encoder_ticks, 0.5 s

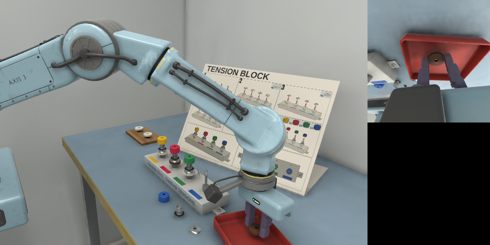R joints 43 62 2 60 -21 68 -60, 558 -447 30, 0 1 -100, 1 -100 -1, 28. Torso joints 518. Camera 161 -805 427, 51 79 -34, 84 -54 0
2536,2757,2071,2734,1814,2821,1366,28,518

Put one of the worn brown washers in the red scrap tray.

2536,2770,2071,2733,1818,2809,1371,43,518
